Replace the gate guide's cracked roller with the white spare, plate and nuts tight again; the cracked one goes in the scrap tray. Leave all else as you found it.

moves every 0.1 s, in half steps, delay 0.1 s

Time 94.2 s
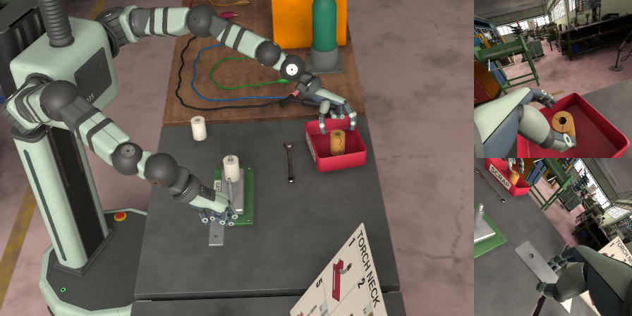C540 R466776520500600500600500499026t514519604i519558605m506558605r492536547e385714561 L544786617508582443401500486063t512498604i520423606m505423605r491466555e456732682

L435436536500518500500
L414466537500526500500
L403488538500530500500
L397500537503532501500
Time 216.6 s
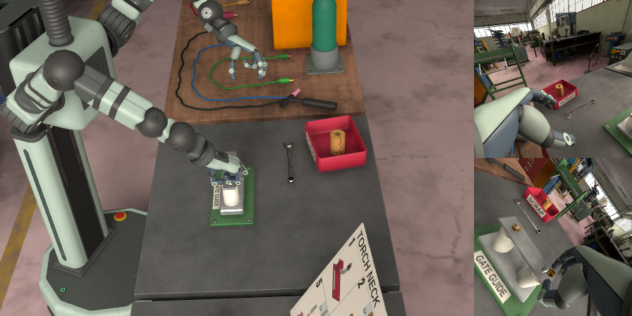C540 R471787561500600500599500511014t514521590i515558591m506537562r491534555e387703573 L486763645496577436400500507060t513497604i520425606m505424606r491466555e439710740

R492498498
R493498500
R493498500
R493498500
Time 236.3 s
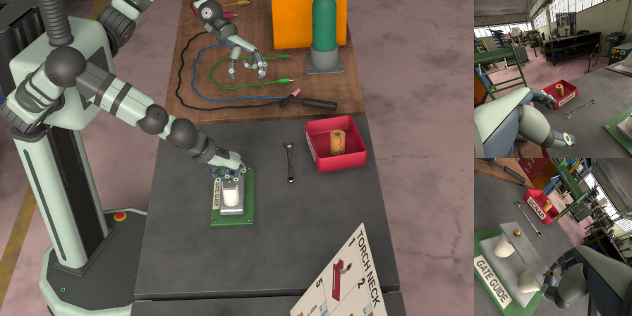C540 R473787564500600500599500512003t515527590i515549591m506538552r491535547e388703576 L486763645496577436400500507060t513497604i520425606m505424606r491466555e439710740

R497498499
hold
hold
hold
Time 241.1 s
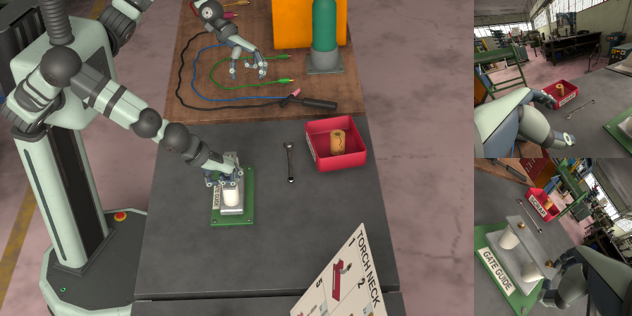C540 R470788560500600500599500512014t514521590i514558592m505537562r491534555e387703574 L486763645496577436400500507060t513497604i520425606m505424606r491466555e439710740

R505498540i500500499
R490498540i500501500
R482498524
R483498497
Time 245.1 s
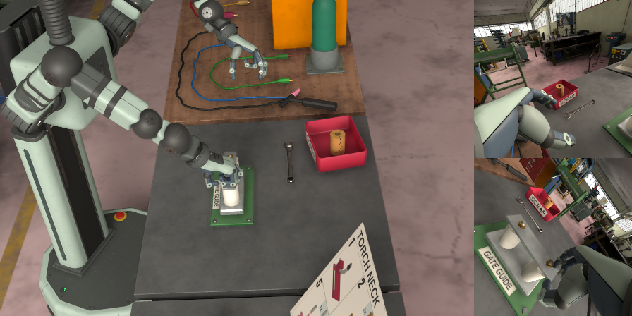C540 R470788560500600500599500512014t514521590i514558592m505537562r491534555e387703574 L486763645496577436400500507060t513497604i520425606m505424606r491466555e439710740

R509498535
R502496525i500501500
R498498508
hold
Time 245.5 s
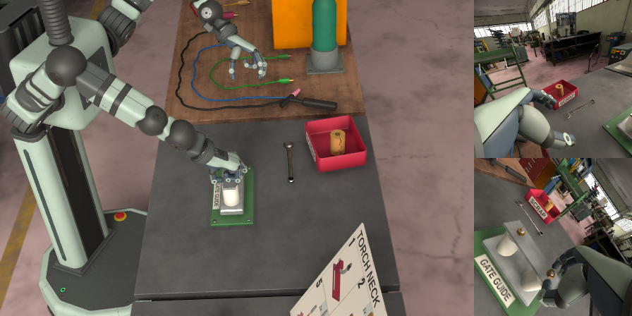C540 R472788565500600500599500512014t514521590i514557591m505537562r491534555e388703577 L486763645496577436400500507060t513497604i520425606m505424606r491466555e439710740

hold
hold
R489498512
R482498519
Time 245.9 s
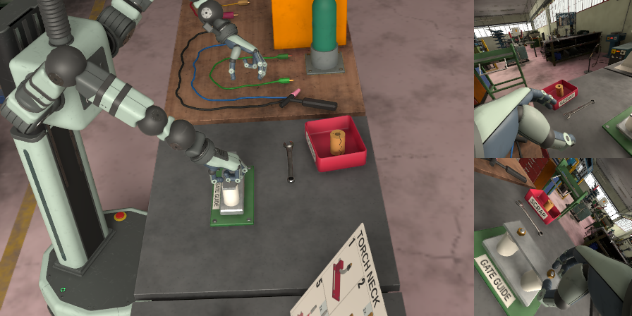C540 R472788565500600500599500512014t514521590i514558591m505537562r491534555e388702577 L486763645496577436400500507060t513497604i520425606m505424606r491466555e439710740

R480498506
R486498483
R489498469
R491500461
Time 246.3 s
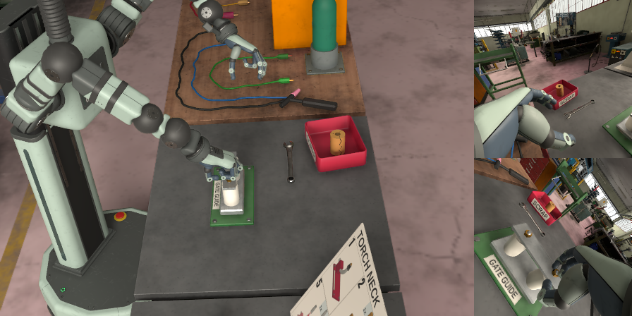C540 R469788566500600500599500513015t514521590i515559592m505537562r491534555e386701576 L486763645496577436400500507060t513497604i520425606m505424606r491466555e439710740

R502500460500502500500i499497499
R513502477i499494498
R515500509i500497499
R510500537i500499500
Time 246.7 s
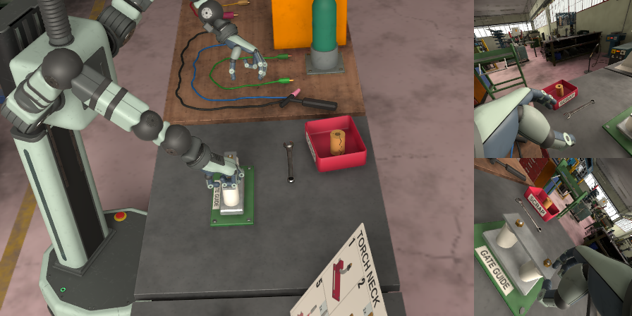C540 R471788560500600500599500512014t514521590i514558591m505537562r491534555e387703574 L486763644496577436400500507060t513497604i520425606m505424606r491466555e439710740

R496498541i500501500
R484496530
R482498505
R485500481
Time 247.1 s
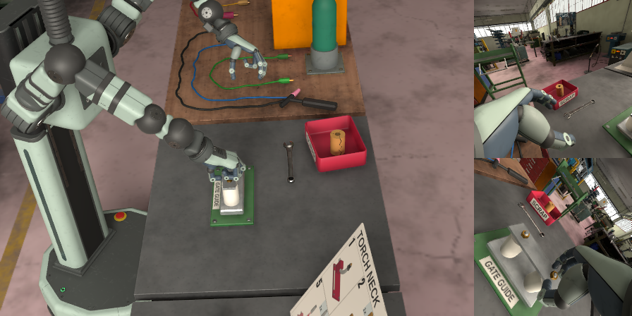C540 R470788567500600500599500512014t514521590i514558591m505537562r491534555e387701577 L486763645496577436400500507060t513497604i520425606m505424606r491466555e439710740

R488500467
R491500461
R502502463i499496500
R513504480i500495499
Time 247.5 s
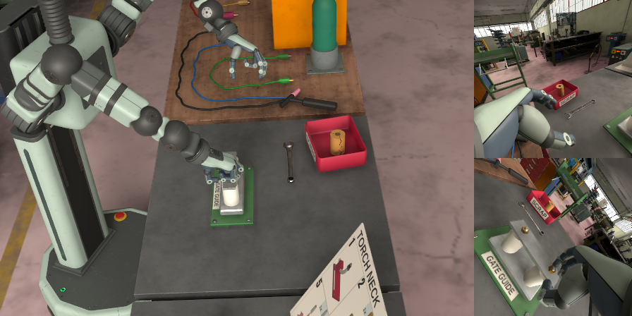C540 R469788562500600500599500512015t514521590i514561592m505537562r491534555e386702574 L486763645496577436400500507060t513497604i520425606m505424606r491466555e439710740

R517500511i500497500
R510498537i500499500
R496496541i500501500
R483498528i500501500
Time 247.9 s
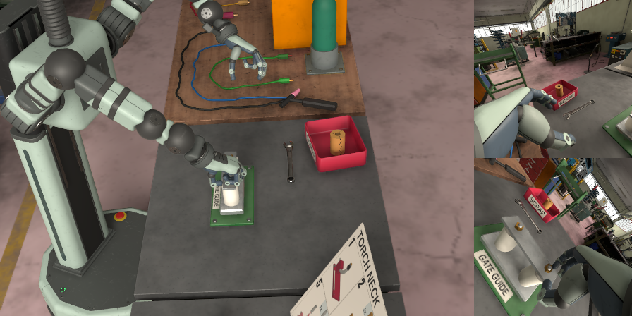C540 R472788565500600500599500512013t514521590i514557592m505537562r491534555e388702577 L486763645496577436400500507060t513497604i520425606m505424606r491466555e439710740

R481500503
R485500481
R489500469
R491500461
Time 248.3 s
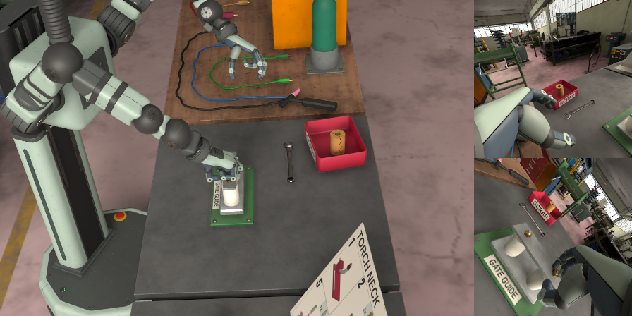C540 R469788566500600500599500513015t514521590i515559592m505537562r491534555e386701576 L486763645496577436400500507060t513497604i520425606m505424606r491466555e439710740

R502500460
R512502478i499494499
R515498509i500497499
R510498537i500499500
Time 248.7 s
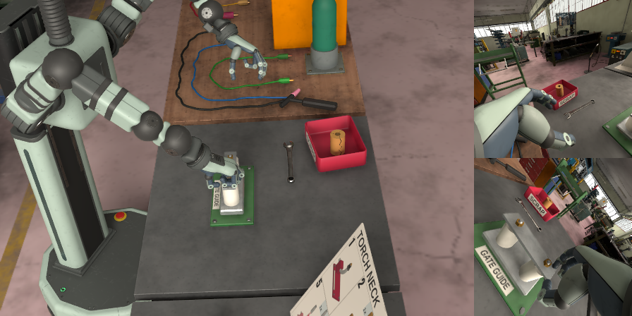C540 R471788560500600500599500512014t514521590i514558592m505537562r491534555e388703575 L486763644496577436400500507060t513497604i520425606m505424606r491466555e439710740

R496498541i500501500
R484498530
R482500505
R485500481
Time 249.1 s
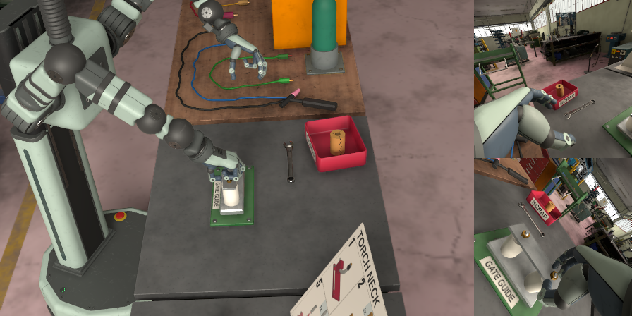C540 R470788567500600500599500512014t514521590i514558592m505537562r491534555e387701577 L486763645496577436400500507060t513497604i520425606m505424606r491466555e439710740

R488500467
R491500461
R502502460i499496499
R513502480
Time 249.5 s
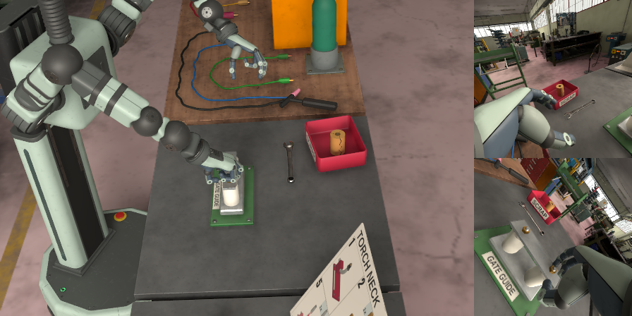C540 R469788562500600500599500512016t514521590i514561592m505537562r491534555e386703574 L486763645496577436400500507060t513497604i520425606m505424606r491466555e439710740

R517498511
R509498535
R495498539
R484498530i500501500
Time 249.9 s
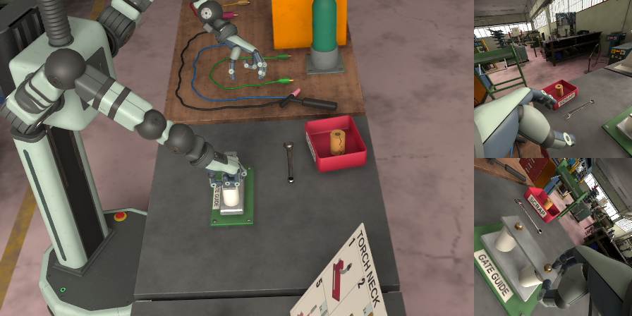C540 R471788564500600500599500512014t514521590i514557591m505537562r491534555e388702577 L486763645496577436400500507060t513497604i520425606m505424606r491466555e439710740

R482500505
R485498481
R488498467
R491500461
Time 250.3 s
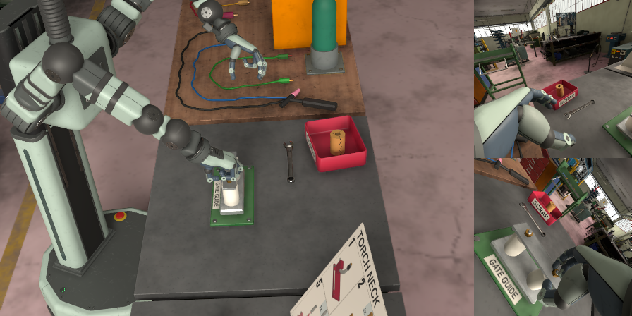C540 R469788566500600500599500513015t514521590i515560592m505537562r491534555e386701576 L486763645496577436400500507060t513497604i520425606m505424606r491466555e439710740

R502502463i499495499
R514502481
R518498510i500496499
R509498535i500499500
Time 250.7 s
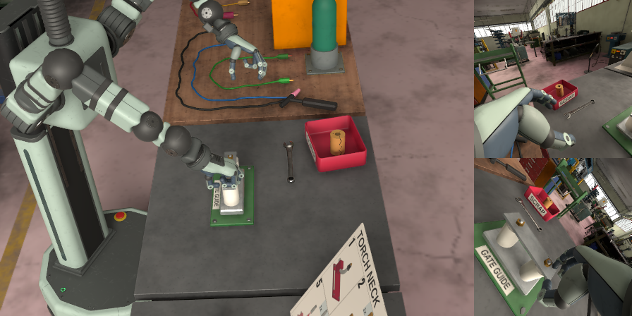C540 R471789560500600500599500512014t514521590i514557592m505537562r491534555e388704575 L486763644496577436400500507060t513497604i520425606m505424606r491466555e439710740

R493498540i500501500e499492510
R484498530
R481500503
R485500481
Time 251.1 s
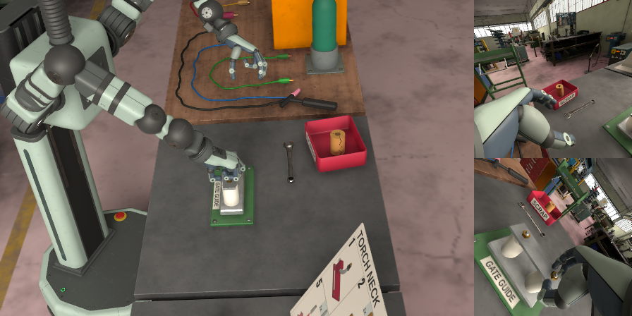C540 R470789567500600500599500512014t514521590i514558592m505537562r491534555e387701576 L486763645496577436400500507060t513497604i520425606m505424606r491466555e439710740

R488498467
R491500461
R502500460
R515502478i499494498
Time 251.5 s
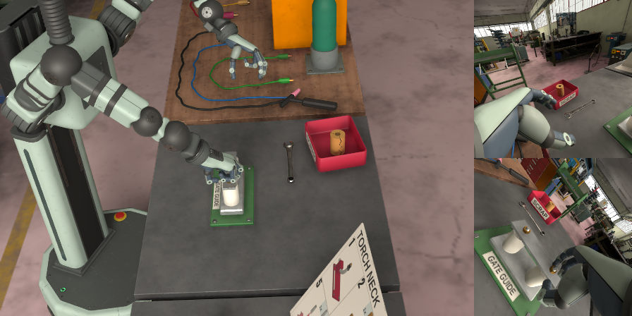C540 R469788562500600500599500512016t514521590i514562592m505537562r491534555e386703574 L486763646496577436400500507060t513497604i520425606m505424606r491466555e439710740

R520500506i500496499
R517500529i500499500
R509498528
hold
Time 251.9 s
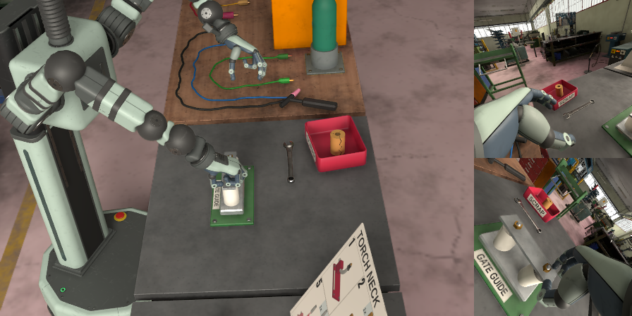C540 R473789564500600500599500512013t514521590i514557591m505537562r491534555e389704575 L486763645496577436400500507060t513497604i520425606m505424606r491466555e439710740

Ri500501500
hold
hold
hold
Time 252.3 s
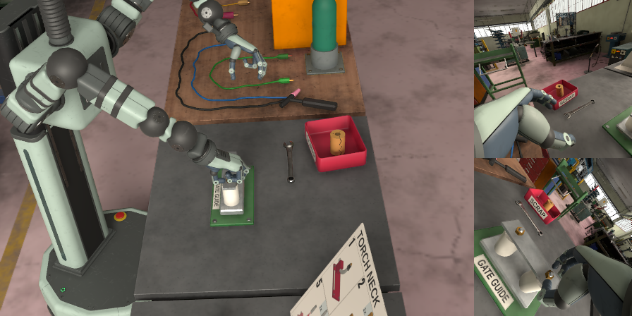C540 R473789564500600500599500512014t514521590i514558591m505537562r491534555e389704576 L486763645496577436400500507060t513497604i520425606m505424606r491466555e439710740

hold
hold
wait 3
R497498502
R493498504
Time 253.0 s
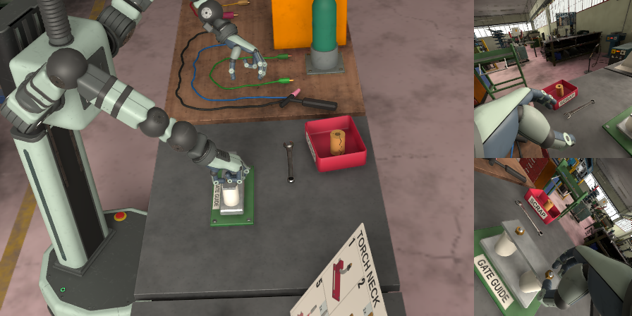C540 R473789564500600500599500512014t514521590i514558591m505537562r491534555e389704576 L486763645496577436400500507060t513497604i520425606m505424606r491466555e439710740

R490496507
R488496508
R487496506
R487500506
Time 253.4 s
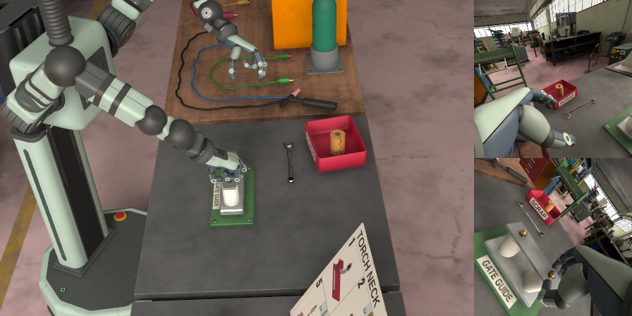C540 R471788566500600500599500512014t514521590i514558591m505537562r491534555e387702576 L486763645496577436400500507060t513497604i520425606m505424606r491466555e439710740

R487500506
R489498505
R492498498
R496498491
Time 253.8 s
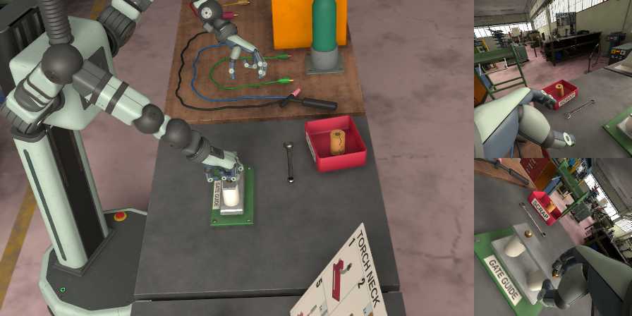C540 R469788566500600500599500512014t514521590i514558591m505537562r491534555e386701576 L486763645496577436400500507060t513497604i520425606m505424606r491466555e439710740

R497500488
R497500485
R497500481
R496500479i499498500
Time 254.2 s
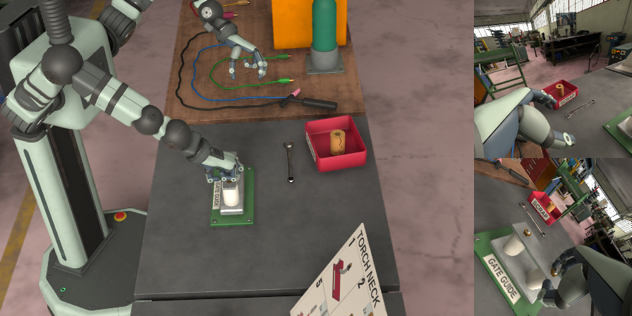C540 R469788565500600500599500512015t514521590i514560592m505537562r491534555e386702575 L486763645496577436400500507060t513497604i520425606m505424606r491466555e439710740

R492500481
R490500485i500496499
R490500488
R494500492i500495499
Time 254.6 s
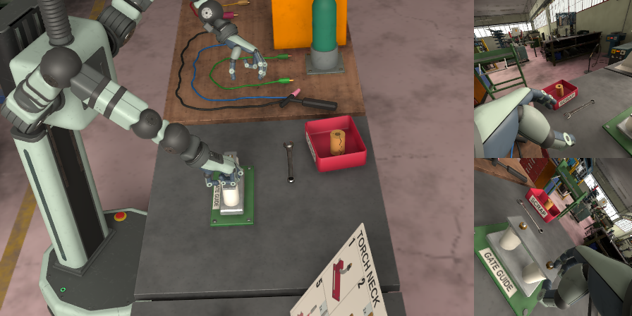C540 R468788561500600500599500512015t514521590i514559592m505537562r491534555e386702574 L486763645496577436400500507060t513497604i520425606m505424606r491466555e439710740

R502500496
R508498497
R509498499i500501500
R507500503
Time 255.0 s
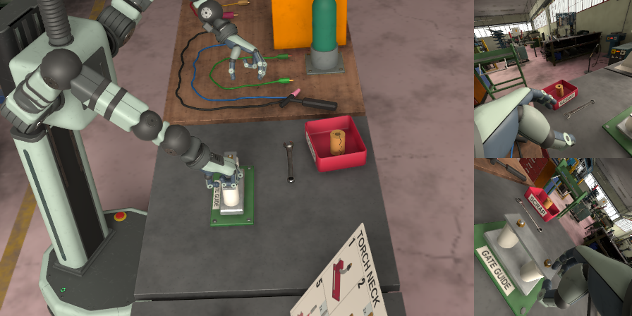C540 R470788561500600500599500512013t514521590i514556591m505537562r491534555e386703574 L486763645496577436400500507060t513497604i520425606m505424606r491466555e439710740

R504500507i500502500
R504498509
R505498511
R505498511
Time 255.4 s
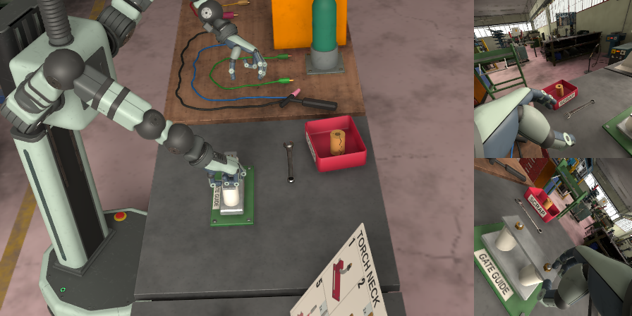C540 R471788562500600500599500512014t514521590i514558591m505537562r491534555e388703575 L486763645496577436400500507060t513497604i520425606m505424606r491466555e439710740

R504498509
R504498509
hold
R499500503
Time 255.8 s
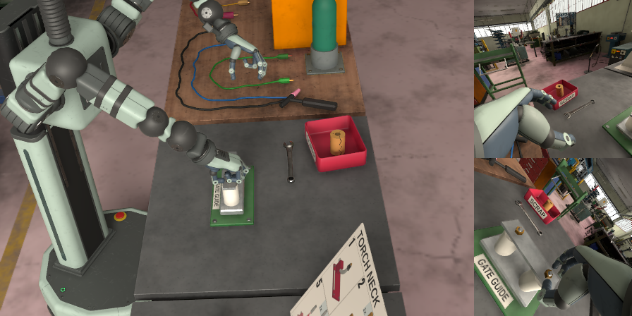C540 R473788564500600500599500512014t514521590i514558591m505537562r491534555e388703576 L486763645496577436400500507060t513497604i520425606m505424606r491466555e439710740

hold
hold
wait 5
R497498499500494500500
R497498499500486500500t500504500i500496500
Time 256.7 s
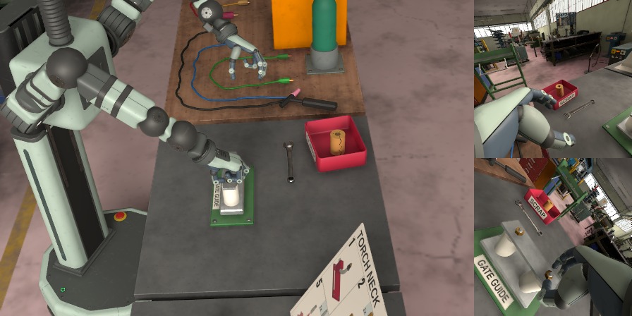C540 R473788564500600500599500514014t514521590i514558591m505537562r491534555e389704575 L486763645496577436400500507060t513497604i520425606m505424606r491466555e439710740

R497498499500478500500t500505500
R497498499500472500500i500496500
R497500499500470500500i501495500
R498498501502470499500
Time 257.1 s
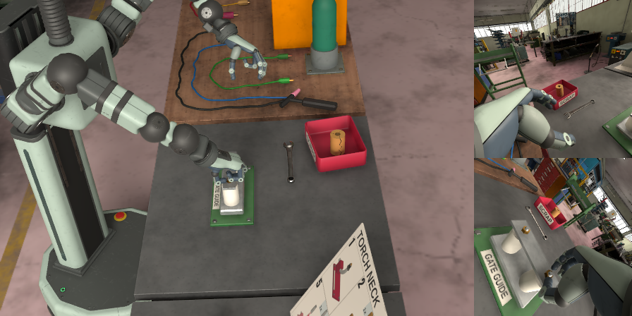C540 R473788564500600500595500532007t514525590i515553591m505537562r491534555e389706572 L486763645496577436400500507060t513497604i520425606m505424606r491466555e439710740

R498498501502468499500t501501500i501495500
R498498501499468498500t500502500i500495500
R497500499499468498500
R497498499500470500500t500499500i499500500
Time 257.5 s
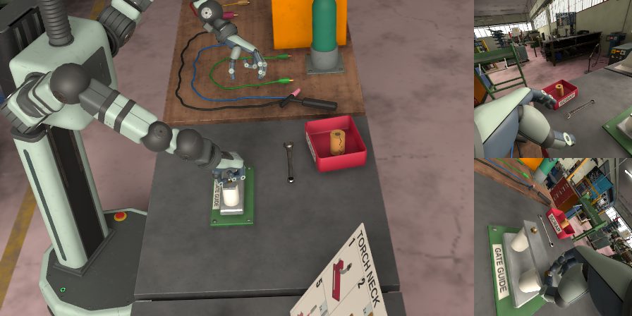C540 R473788564500600500585500553003t514527591i515549592m505537562r491534555e391711569 L486763645496577436400500507060t513497604i520425606m505424606r491466555e439710740

R497498499500476500500t501502498i501497498m500500499r500500499
R497500499500484500500
R498500501500492500500t500504499i501495498m500500498r500500498
hold
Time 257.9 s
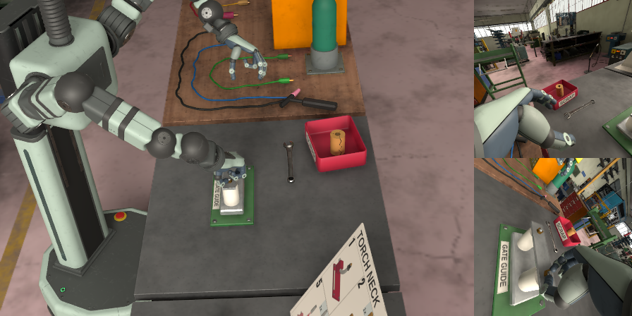C540 R473788564500600500577500564003t515527589i516549591m505537561r491534554e392715567 L486763645496577436400500507060t513497604i520425606m505424606r491466555e439710740

hold
Rt500503499m500500499
R497500499
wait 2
Rt500504498i501494497r500500499
Rt500505498i501493497m500500499
hold
Rt501507497i502492496r500500499
hold
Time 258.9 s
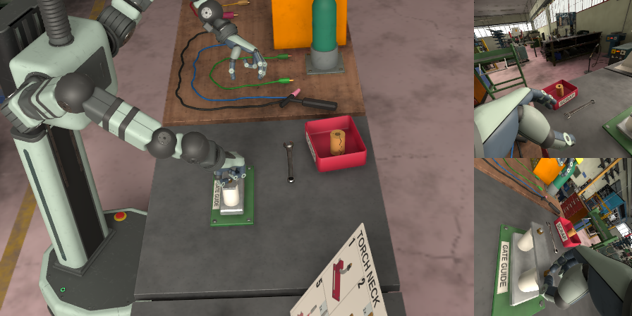C540 R473788564500600500577500564003t515527590i515548592m506537559r491534552e392715567 L486763645496577436400500507060t513497604i520425606m505424606r491466555e439710740

Rt501508496i502491495m500500499
hold
Rt501509496i501490494m500500499r500501499
hold
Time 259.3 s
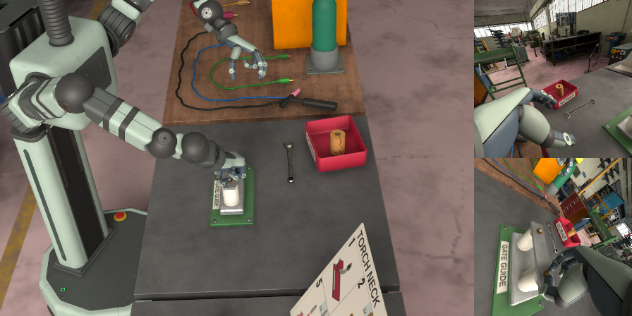C540 R473788564500600500577500564002t515528590i518548592m506537558r491534552e392715567 L486763645496577436400500507060t513497604i520425606m505424606r491466555e439710740

Rt501510495i499489493m500500499
Rt503511495i496489493
hold
Rt504512494i498487492m500500499r500500499
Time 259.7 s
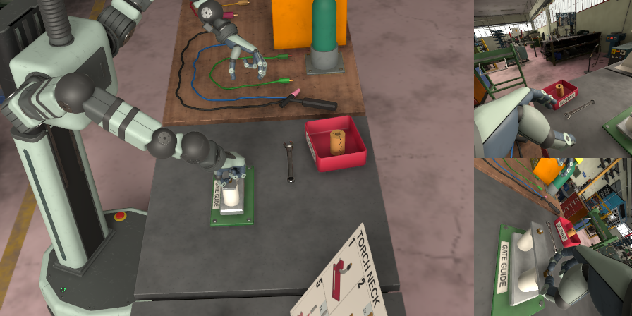C540 R473788564500600500577500564002t514528590i517548592m506537557r491535551e392715567 L486763645496577436400500507060t513497604i520425606m505424606r491466555e439710740

hold
Rt503514493i503486491
hold
Rt503515492i503485491m500500499r500500499
hold
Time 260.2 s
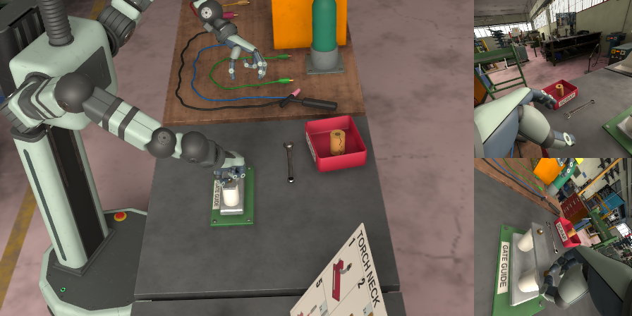C540 R473788564500600500577500564002t515527590i515548592m506537556r491535550e392715567 L486763645496577436400500507060t513497604i520425606m505424606r491466555e439710740

R497502499500504500500t503516491i504484490
R497502499500512500500
R497502499500520500500t503518490i503483488m500500499
R497502499500526500500
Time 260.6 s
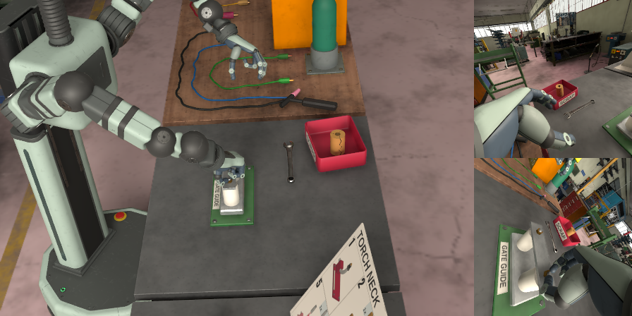C540 R473788564500600500580500560002t515527590i515548592m506537555r491535549e391713568 L486763645496577436400500507060t513497604i520425606m505424606r491466555e439710740

R497502499500528500500
R496502501500530500500t504519489i504482487r500501499
R496504501500530500500t504520488i504481486
R496504501500528500500
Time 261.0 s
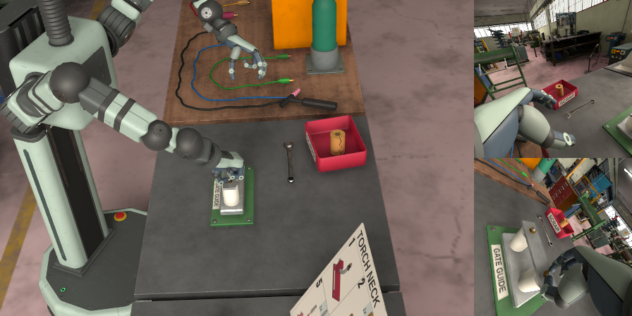C540 R473788564500600500591500542002t515528590i516548592m506537555r491536549e390708571 L486763645496577436400500507060t513497604i520425606m505424606r491466555e439710740

R497504499500528500500
R497504499501528502500t504521487i505480485m500501499r500500499
R497504499500530500500t504522486i505480484
R497504499500528500500
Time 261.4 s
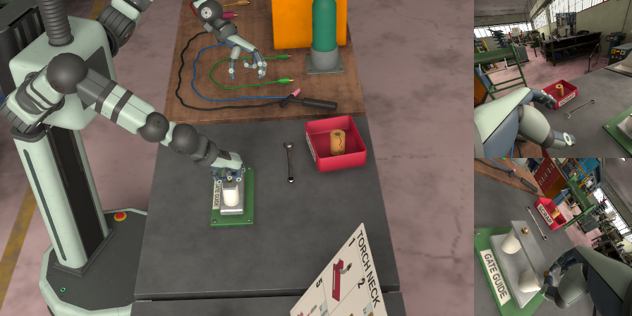C540 R473788564500600500597500523003t514527590i515548592m506537554r491536548e389704575 L486763645496577436400500507060t513497604i520425606m505424606r491466555e439710740

R497504499500522500500
R497500499500500500500
Rt506523485i505479483m500500499
hold
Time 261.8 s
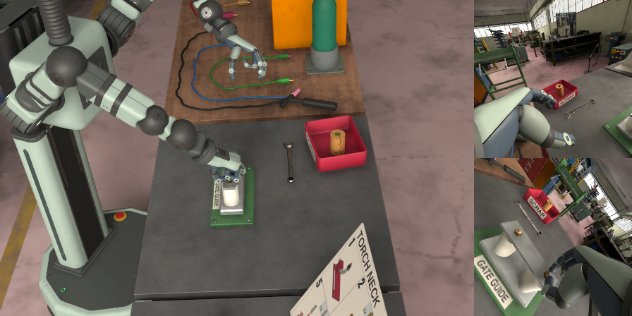C540 R473788564500600500599500515003t514528591i515548592m506538554r491536547e389704576 L486763645496577436400500507060t513497604i520425606m505424606r491466555e439710740

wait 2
Rt505522486i505480484
Rt503511494i502489493
Rt500499500i500499500
Ri500501500
R498500501
